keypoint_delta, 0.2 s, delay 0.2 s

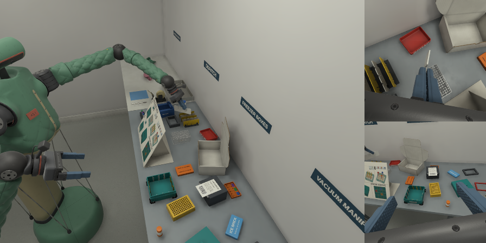R -355 586 545, 80 43 41, 51 -13 -85, 110. L 14 806 1277, 53 81 -24, -42 0 -91, 1. Base. Camera 1042, 0 59 81, 100 0 0

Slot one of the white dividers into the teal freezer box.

R500500499500500501500500501 L506481411473500470478500456 B500500500
